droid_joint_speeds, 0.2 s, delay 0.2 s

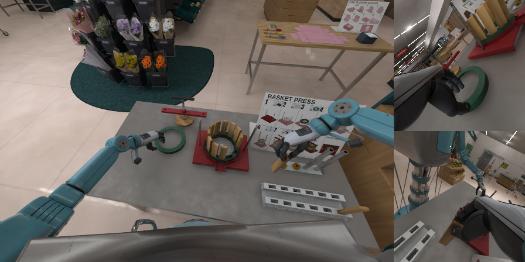R joints 48 71 -64 88 120 -74 -75, 346 -354 197, -26 6 -96, 12 99 3, 7, tips 15 35 124, 23 57 126, 7 58 125. L joints 24 26 -33 72 65 -35 -42, 519 176 53, 17 -16 -97, -72 66 -23, 36, tips 15 -22 124, 24 -72 125, 7 -72 125. Torso joints 407. Base. Head -3 53. Camera 112 -4 695, 60 -3 -80, -5 -100 0

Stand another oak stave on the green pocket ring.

[-0.04, -0.07, -0.03, 0.38, -0.31, 0.74, 0.99, 1.00, 0.000, 0.000, 0.000, 0.000, 0.000, 0.000, 0.000, 0.000, 0.000, 0.00, 0.00, 0.00, 0.00, 0.00, 0.00, 0.00, 0.63, 0.000, 0.000, 0.000, 0.000, 0.000, 0.000, 0.000, 0.000, 0.000, 0.000, 0.000, 0.000, 0.00, 0.00, 0.00]
